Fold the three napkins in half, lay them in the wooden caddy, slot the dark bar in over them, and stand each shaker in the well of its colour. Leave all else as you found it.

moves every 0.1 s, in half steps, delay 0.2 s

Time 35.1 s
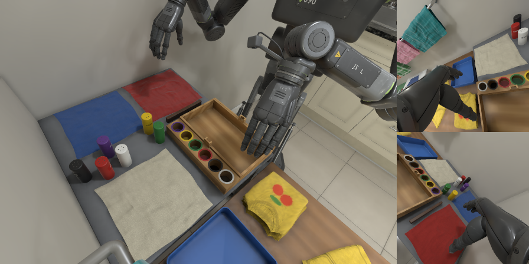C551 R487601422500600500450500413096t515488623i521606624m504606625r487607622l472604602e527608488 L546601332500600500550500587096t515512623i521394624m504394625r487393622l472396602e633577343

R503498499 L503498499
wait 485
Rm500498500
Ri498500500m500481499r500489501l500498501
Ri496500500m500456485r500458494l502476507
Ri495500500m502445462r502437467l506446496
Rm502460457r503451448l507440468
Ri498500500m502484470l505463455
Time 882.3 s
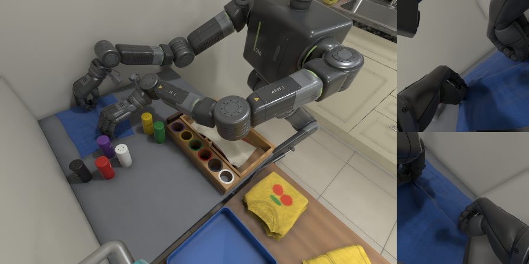C551 R410652395490599505423495437000t515542624i521556626m504553625r487548622l473550609e494623454 L436650365465589472572545553000t515452620i519440626m504445624r487448622l473446610e534604345

Rt500504500i500493498m500497500
Rt501514495i499489496m500496498
R503498502t503526488i498484493m501493496
R502492501t504532485i498482492m501490494
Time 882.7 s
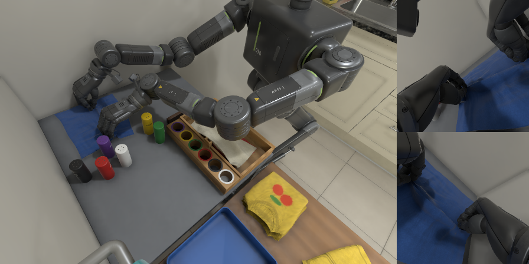C551 R410652395490599505423495437000t515543625i521553626m504550626r487547621l472549609e494623454 L436650365465589472572545553000t515452620i519440626m504445624r487448622l473446610e534604345

R502484501t504523490i500485494m501494497r500503501l500503501
R503478499t503507497i501491497m501499499r500504500l500504500
R504476500t501489500i500504499m501508500r500510500l500509500
R505480503501500498500t501495500i501499499m500503500r500504500l500503500
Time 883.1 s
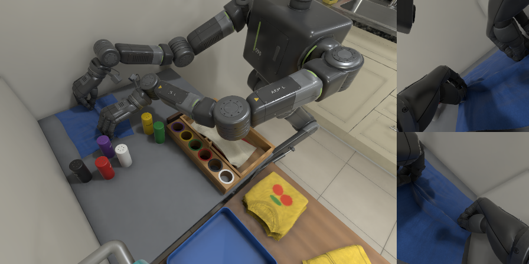C551 R410651395490599505423496437000t514548624i521553626m503549625r487547621l472549609e494622454 L435650365465589472572545553000t515452620i519440626m504445624r487448622l473446610e534604345

R507486504t501492500i501504499m500507500r500507500l500507500
R507490504t501496501i500502500m500502500r500502500l500503500
R507494504t500492500i500507500m500507500r500507500l500507500
R507496504t500497500i500502500m500502500r500502500l500502500
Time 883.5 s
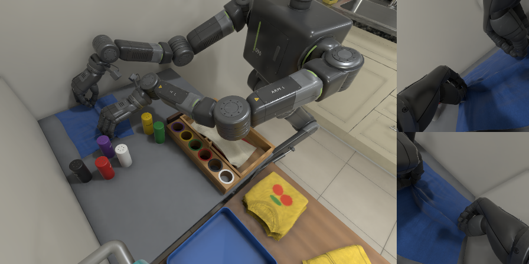C551 R411648396491599506423497437000t515540624i521554625m504554625r487555622l472556609e493621454 L436650365465589472572545553000t515452620i519440626m504445624r487448622l473446610e534604345

R506498502t500493500i500507500m500507500r500507500l500507500
R504500500t500491500i500509500m500509500r500509500l500509500
hold
hold
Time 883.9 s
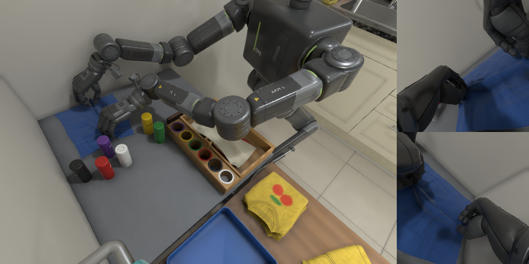C551 R412647396491599506423497437011t515534624i521560625m504560625r487561621l472562609e493622455 L436650365465589472572545553000t515452620i519440626m504445624r487448622l473446610e534604345

hold
hold
hold
R503496499t500499500l500501500 L503494499
R503494499i500501500m500501500r500501500 L504490500499500502500
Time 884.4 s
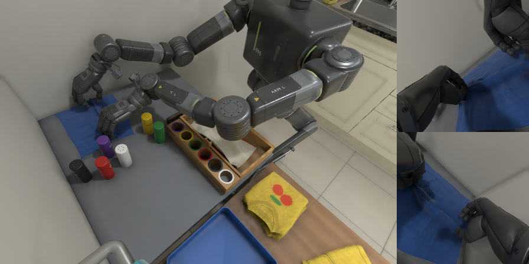C551 R412648396491599506423497437027t515526624i521568625m504568625r487569621l472570609e494622455 L436650365465589472572545553000t515452620i519440626m504445624r487448622l473446610e534604345

L504486500498500503500
R503492499t500499500i500501500m500501500l500501500 L503484502
L503480499500500504500e498488496
R502492501t500498500i500501500m500501500r500501500l500501500 L503478499500500504500
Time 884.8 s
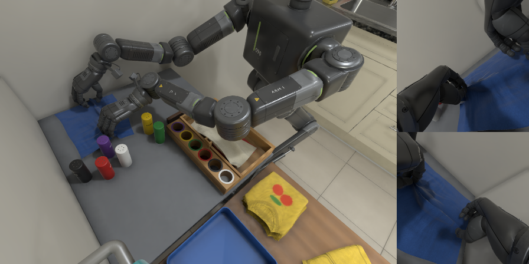C551 R412647396491599506423497437028t515525624i521569625m504569625r487570622l472571609e493622455 L436648365464589471571547553000t515452620i519440626m504445624r487448622l473446610e535604345

R502492501 L504476500497500505500
R503490499i500501500m500501500r500501500l501501500 L504478500497500505500
R503492499 L504476500
R503492499i500501500m500501500r500501500l500501500 L504478500498502503500
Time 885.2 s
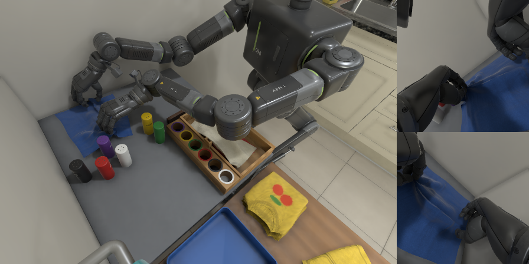C551 R412646397491599506423497437031t515523624i521570625m504570625r487570622l472572609e493622455 L436644365461587470570549552000t515452620i519440626m504445624r487448622l473446610e534602344

Rl500501500 L503478502498502503500
R503494499t500499500 L503482499498500503500
R503494499l500501500 L503484499500500504500i501521492
L503488499
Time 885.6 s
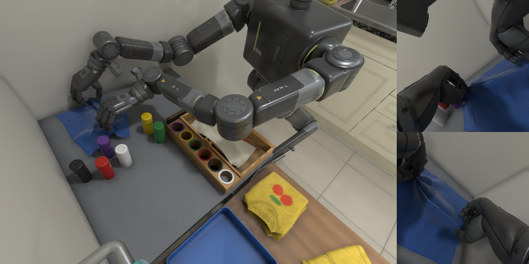C551 R412646396491599506423497437032t515523624i521571625m504571625r487571622l473573609e493622455 L436640365459586469569552551000t515452620i519440626m504445624r487448622l473446610e535600343

L503492499m500507497
Ll500501500
Lt503480489
Lr500501500
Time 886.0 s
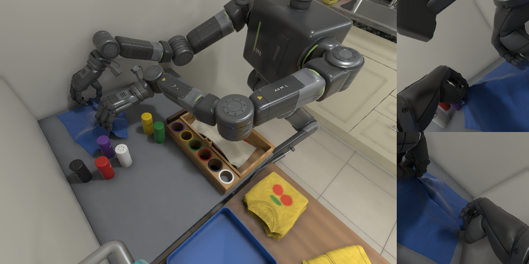C551 R412645396491599506423497437033t514523624i521571625m504571625r487571622l472574609e493621455 L436639365457585469568553551000t516450620i525442626m504445624r487448622l473446610e535600342

Lm501507497
R503496499503500499500 Lt503480489
R501496498504500498500
R499498494503500495500i500501500m500501500r500501500 Li495520492
R497504493504500490500
R497506493505500489500 Ll500501500
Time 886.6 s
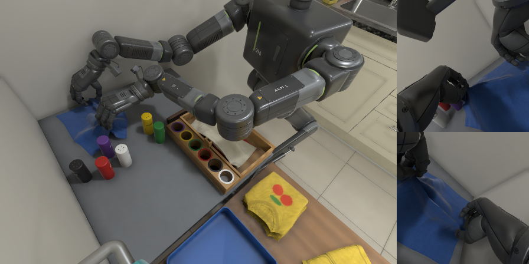C551 R412645396492599507423498437033t514523624i521571625m504571625r487571622l472574609e493620454 L436639365458585469568553551000t516449620i525442626m504445624r487449622l473447610e535600342

R500508493505500489500 Li496520491
R500510493505500489500 Lt503479488
R499514494505500489500 Lm500508496
R500514496504500490500
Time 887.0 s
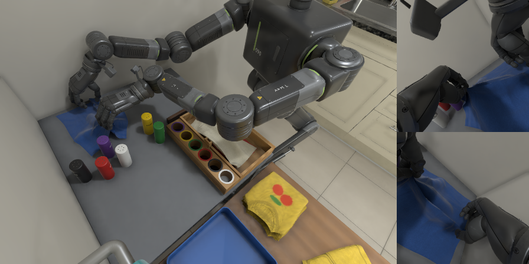C551 R411647395499599510423506437034t514523624i521572625m504572625r487572622l472574609e491615451 L436639365458585469568553551000t516450620i525442626m504445624r487449622l473447610e535600342

R504514498503500492500 Lr500501500
R503510499
R503508499
R503506499500500500500
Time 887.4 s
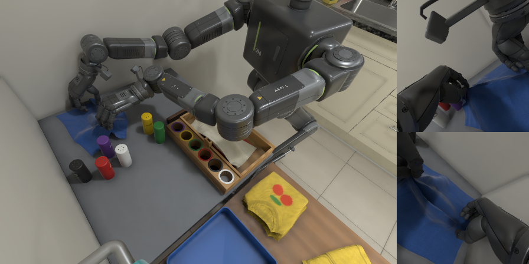C551 R411650394506599513424513437034t514523624i521572625m504572625r487572622l472574609e490609448 L436639365458585469568553551000t517449620i526443626m503446624r487449622l473447610e535600342

R504506500
R503504502
R503504502
hold
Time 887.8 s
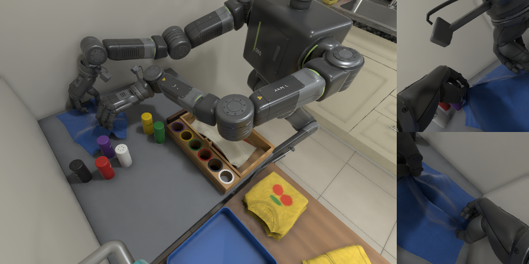C551 R411652394507599513424513437034t514522624i521571625m504572625r487572622l472574609e490609447 L436639365457585469568553551000t517449620i526443626m503446624r487450622l473447610e535600342

hold
R505504503t501502500i500499500m500499500r500495500l500496500
Rt501508499i500497500m500498500r500494500l500494500 L502496501
R507504504t502516497i500492499m501495499
Rt502524493i500487497m501493498r500497500l500497500
R508504505500500500500t502522492i500485496m500492497r500497500l500497500
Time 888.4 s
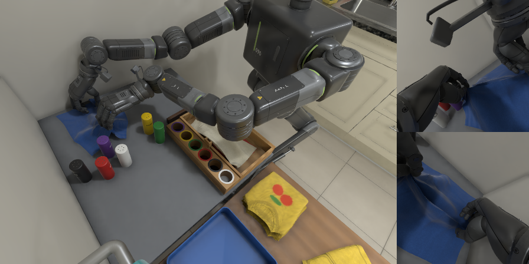C551 R411652394506599512424513437028t515527624i521571625m504570625r487568622l472569609e490609447 L436639365458585469568553551000t517449620i526443626m503446624r487450622l473447610e535600342

Rt501512496m500494499r500496500l500496500
R505498503t500501500i500497500r500496500l500496500
Rt500499501r500496500l500496500
R505498503t499497502i499498500r500496500l500497500
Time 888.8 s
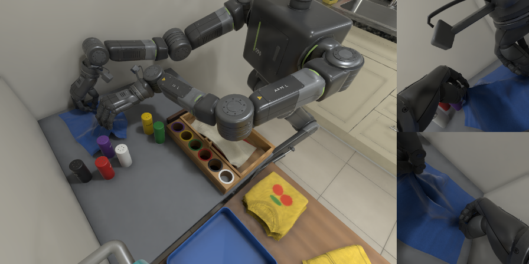C551 R412652395506599512424513437000t517546619i521559623m504562623r487563622l472565609e490611448 L436639365458585469568553551000t517449620i526443626m503446624r487450622l473447610e535600342

R505500503499500502500t499496502m500499501l500497500
R505500503t499496502i500499500r500498500
Rt500499501r500498500l500498500
R505500503t500502500i500497500m500498500
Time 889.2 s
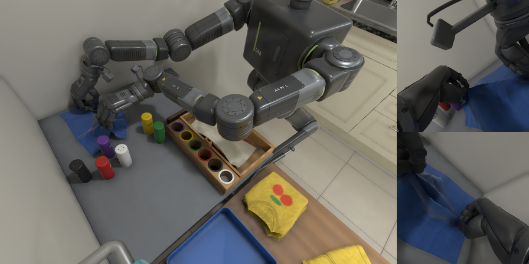C551 R412652395506599512423512437001t516543621i520558623m504561624r487559622l472561609e490612449 L436638365457585469568553551000t517449620i526443626m503446624r487450622l473447610e535600342

Rt500504499
R506500502500500500500t501507497i500494499m500497499r500499500l500499500
R507500504m500497499r500498500l500498500
Rt502514493i500490496m500495498
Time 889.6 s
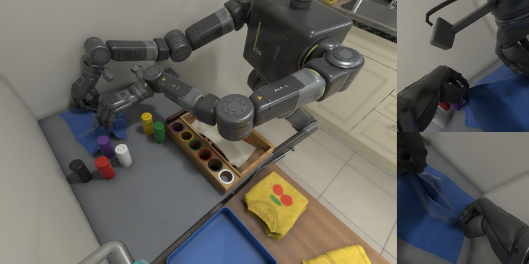C551 R412652395505599511423511437000t516544621i521558624m504559624r487557622l472559609e491613449 L436638365457585469568553551000t517449620i526443626m503446624r487450622l473447610e535600342

R506502502500500500500t502517492i499488495m500495498
R506502502t503519491i499486495m500495498
R506502502499500502500t503520490i499486494m500495498r500499500l501499500
R505502503t503520490i499484494m500494498
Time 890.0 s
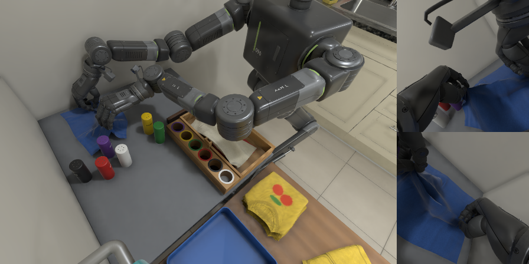C551 R412652395505599511423511437000t516546620i521557624m504556623r487556622l472557609e491614450 L436639365458585469568553551000t517449620i526443626m503446624r487450622l473447610e535600342

R506502502t503520490r500498500l500498500
R506502502m501493498
Rt503521489i499482493r500498500l500498500
hold
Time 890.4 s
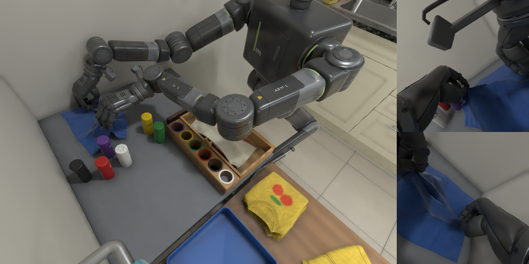C551 R413652396504599510423510437000t516547620i521558625m504556624r487554622l472556609e491616451 L436639365457585469568553551000t517449620i526443626m503446624r487450622l473447610e535600342

Rm500493497
Rr500499500l500499500
L503498499
Rt503522489
R506500502
R506496502m500492497
R505490503499500502500i497481492r500499500l500499500 L504496500
R505482503t503522488 L506494502501500498500
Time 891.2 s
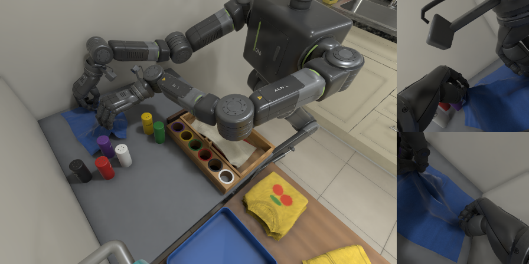C551 R413652396504599510423510437000t516548621i522558625m504556625r487552622l472554609e491616451 L436639365457585469568553551000t517449620i526443626m503446624r487450622l473447610e535600342

R505474503498500503500m501492496 L506494502502498497500
R503470502497500505500 L506494502
R503470502497500505500 L506496502502500497500
R505468503495500504500 L508496503502500497500
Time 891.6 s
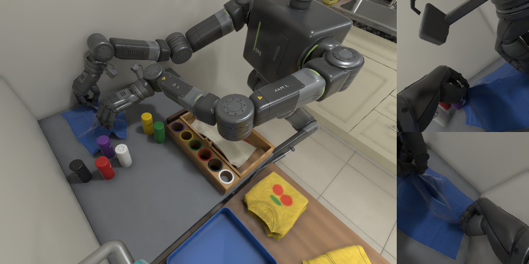C551 R413649396503600509423508437000t514548621i517558625m504555625r487551622l472553609e492617452 L437638366459586469569551552000t517449620i526443626m503446624r487450622l473447610e535599342

R505466503495500504500
R505468503 L508496503502498497500
R503470502498500503500
R503472502497500505500 L506496502504500498500
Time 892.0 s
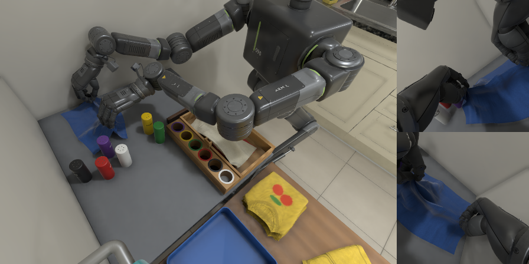C551 R414643397500600506423504437000t514548621i517558625m504555625r487551622l472553609e492618454 L438638366461587470569550552000t517449620i526443626m503446624r487450622l473447610e535599342

R503478502 L506496502
R503482502498500503500 L504496500501500498500
R503486502
hold
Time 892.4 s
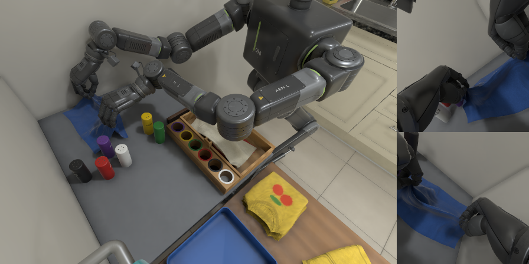C551 R414639397497600505423501437000t514548621i517558625m504555625r487551622l472553609e491618454 L439638367462588472570547553000t517449620i526443626m503446624r487450622l473447610e535599342

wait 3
R503494499 L504494500
R503482499e500480500 L504482500e507510507
R503466499e503462499 L503468499e515514514
R503452499499500502500e506446499 L503454499e519508522
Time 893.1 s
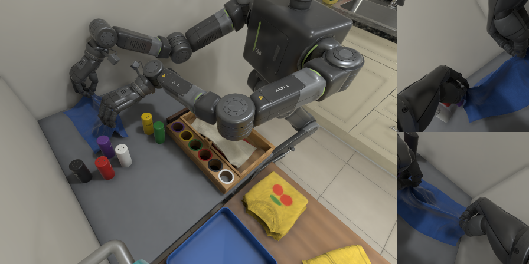C551 R414637398497600504423500437000t514548621i517558625m504555625r487551622l472553609e491618455 L439637367463588471570547553000t517449620i526443626m503446624r487450622l473447610e535599342

R504446500e508440495 L504446500e517498525
R503442499e506434494 L503442499499500502500e517488525
R503448499e506436494 L503450499e514482523
R503454499e507440497 L501456498e512476522
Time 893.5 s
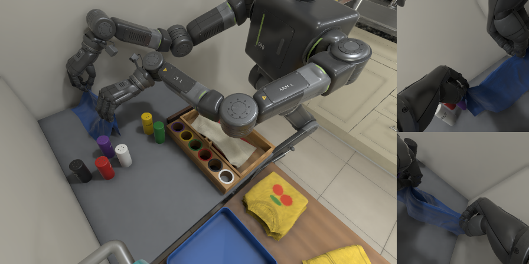C551 R414629398496600504423499437000t514548621i517558625m504555625r487551622l472553609e492609455 L439629367463588471570547553000t517449620i526443626m503446624r487450622l473447610e538600345

R503456499e507442497 L503456499e512474522
R503454499e507442497 L503454499e510472521
R503454499e505442496 L503454499e510470521
R503454499e505442496 L503454499e509470520
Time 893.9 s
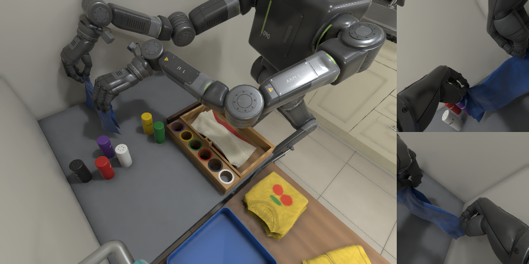C551 R414619398496600504423499437000t514548621i517558625m504555625r487551622l472553609e493597454 L439619367462588471570547553000t517449620i526443626m503446624r487450622l473447610e541595349

R503454499e505442496 L503454499e508470521
R503454499e505442496 L503456499e508468521
R503452499e503440495 L503452499e508468521
R503454499e503442495 L503452499e506466520
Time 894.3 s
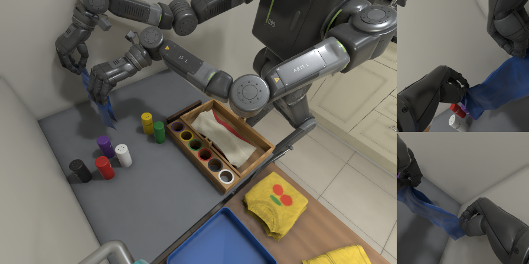C551 R414610398496600504423499437000t514548621i517558625m504555625r487551622l472553609e495586454 L439610367462588471570547553000t517449620i526443626m503446624r487450622l473447610e543589353

R503454499e502444497 L503454499e505468522
R503454499e502446497 L503456499e505470525
R503456499e502448497 L503458499e507474526
R504466500e502456497 L503468499e507480526
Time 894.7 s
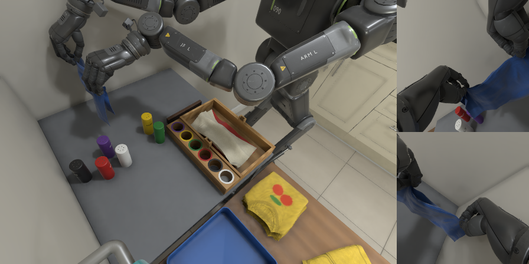C551 R414602397496600504423500437000t514548621i517558625m504555625r487551622l472553609e496575453 L439602367462588471570547553000t517449620i526443626m503446624r487450622l473447610e544583357

R504482500 L503480499e504494527
Le503504521
hold
L504494498500498500500
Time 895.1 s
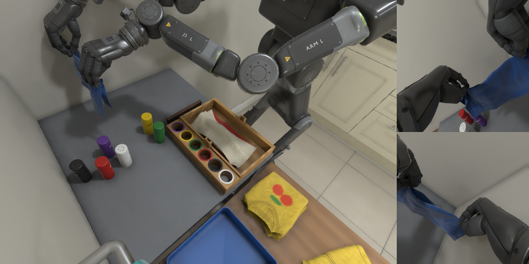C551 R414595397496600504423499437000t514548621i517558625m504555625r487551622l472553609e496567453 L439595366462588471570548553000t517449620i526443626m503446624r487450622l473447610e546579361

hold
hold
hold
hold
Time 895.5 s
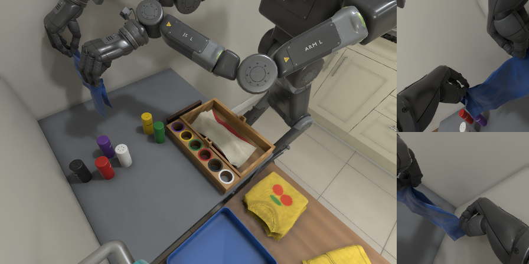C551 R414595397496600504423499437000t514548621i517558625m504555625r487551622l472553609e496567453 L439595367463588471570547554000t517449620i526443626m503446624r487450622l473447610e546580363

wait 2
B494505504
B483514511
L509494496502500501500 B471524519
R518486495502500501500 B463530524
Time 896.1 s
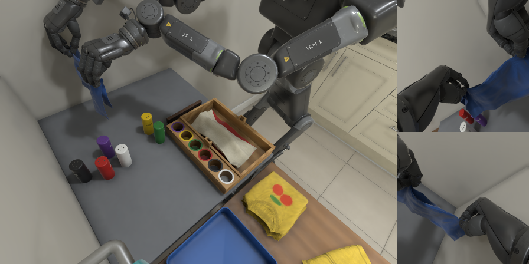C551 R414596397497600503423500436000t514548621i517558625m504555625r487551622l472553609e497567453 L439596366463588471570547554000t517449620i526443626m503446624r487450622l473447610e548580362

R517488496 B460533526
B463531523
B471524518
B483514511
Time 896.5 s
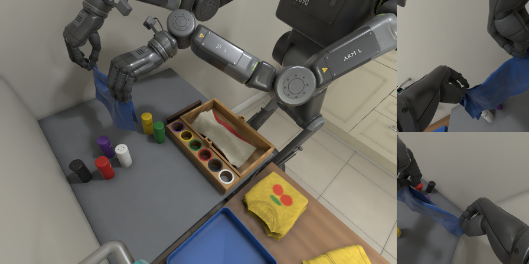C551 R437594379496600504427500431000t514548621i517558625m504555625r487551622l472553609e515567441 L464595350465588469566547559000t517449620i526443626m503446624r487450622l473447610e571581354

hold
hold
hold
hold
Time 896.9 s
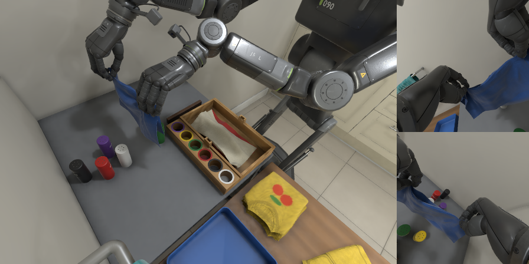C551 R450594371496600504430500429000t514548621i517558625m504555625r487551622l472553609e525566435 L478595343466588468563547561000t517449620i526443626m503446624r487450622l473447610e584580352

hold
hold
hold
hold
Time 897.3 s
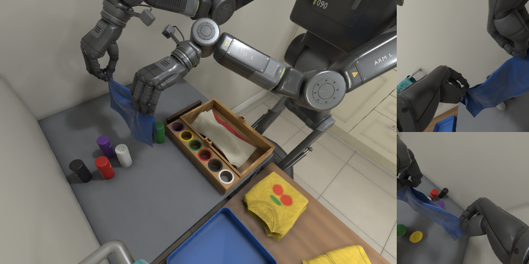C551 R448595372497600504430500429000t514548621i517558625m504555625r487551622l472553609e524567436 L476595344466588467564547561000t517449620i526443626m503446624r487450622l473447610e584580351

hold
hold
hold
hold
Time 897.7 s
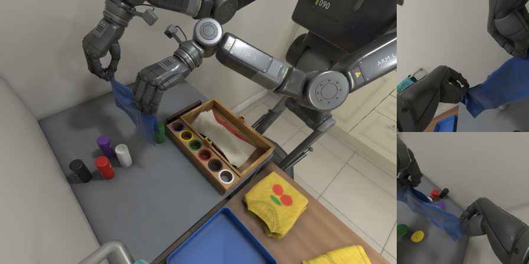C551 R448595372496600504430500429000t514548621i517558625m504555625r487551622l472553609e524567436 L477595343466588467564547561000t517449620i526443626m503446624r487450622l473447610e584580351

hold
hold
hold
hold
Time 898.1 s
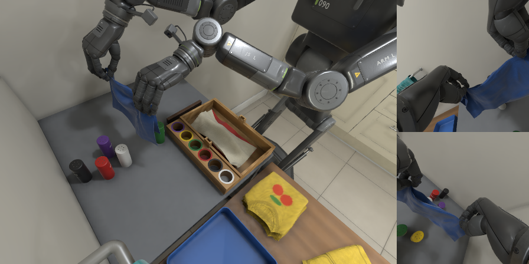C551 R449595372496600504430500429000t514548621i517558625m504555625r487551622l472553609e525567436 L477595344466588467564547561000t517449620i526443626m503446624r487450622l473447610e584580351

L503498499
hold
hold
hold
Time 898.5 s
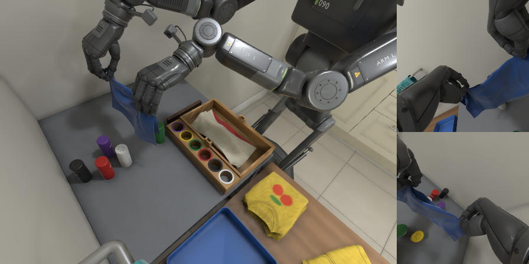C551 R448595372496600504430500429000t514548621i517558625m504555625r487551622l472553609e524567436 L476595343466588467564547561000t517449620i526443626m503446624r487450622l473447610e584580351

hold
hold
hold
hold
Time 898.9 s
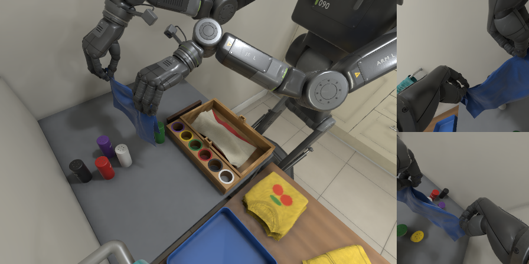C551 R448595372496600504430500429000t514548621i517558625m504555625r487551622l472553609e524567436 L476595343466588467564547561000t517449620i526443626m503446624r487450622l473447610e584580351

hold
R513496501 L513496499
R522496502500502500500 L522496500500502500500e510504480
R531498503498504499500 L530498498501502498500e515504469
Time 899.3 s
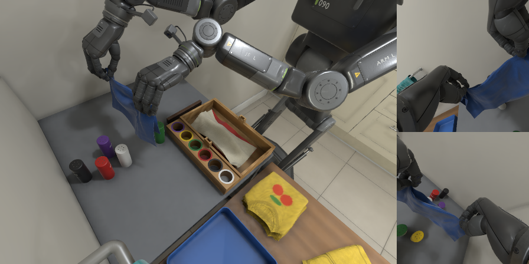C551 R448595372496600504430500429000t514548621i517558625m504555625r487551622l472553609e524567436 L476595343466588467564547561000t517449620i526443626m503446624r487450622l473447610e584580351

R537498502 L534498498503502499500e518512476
R541500503498504499500 L539500499503502499500e524522482
R543498504498504499500e509530515 L542500498503504499500e527524484
R547500504499504497500e507528526 L544500497501504498500
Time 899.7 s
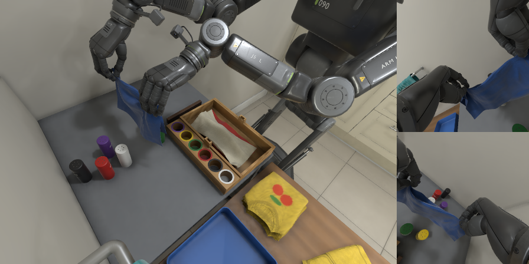C551 R453595372497600503429500430000t514548621i517558625m504555625r487551622l472553609e526572437 L481595343466589468565546561000t517449620i526443626m503446624r487450622l473447610e587582347

R552500505499504497500e501524532 L550500499502504497500
R556502505499504497500e503526533 L554502501
R559502504498504499500e502524537 L558502499504502498500
R562502504498504499500e499520539 L559504500504504498500
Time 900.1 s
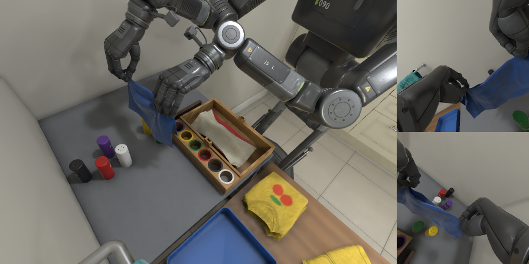C551 R462596373498600502426500432000t514548621i517558625m504555625r487551622l472553609e528579442 L490596343466589471567545560000t517449620i526443626m503446624r487450622l473447610e593587343

R565504506498504496500e497516541 L562502499504504498500
R567506507e505520534 L564504500504502498500
R568504505e512524522 L565504502504500498500
R571506505498500499500 L568506501502500497500
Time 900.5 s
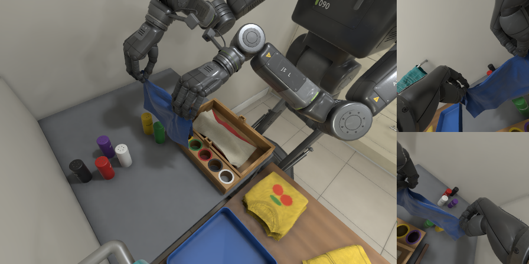C551 R474597374499600501424500435000t514548621i517558625m504555625r487551622l472553609e528584450 L501597343467591473569542559000t517449620i526443626m503446624r487450622l473447610e601592338

R571506505 L571506500502500497500
R573506501499500497500 L572506499504502498500
R574506500 L574508500504502498500
R574508500502500497500 L574508500504500498500
